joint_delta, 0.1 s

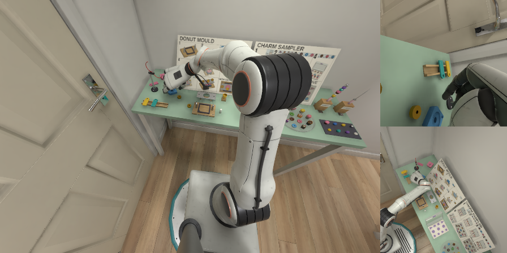R joints -18 22 95 39 64 -163, 621 353 51, 47 28 -83, -51 86 0, 46, tips 21 20 177, 21 112 178, 9 62 106, -14 57 94, -30 55 85. Torso joints 330. Base. Camera 11 167 584, 55 7 -83, 13 -99 0

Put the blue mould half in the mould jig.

R499508493501498501499t500500500i500500500m500500500r500500500l500500499 B500500500
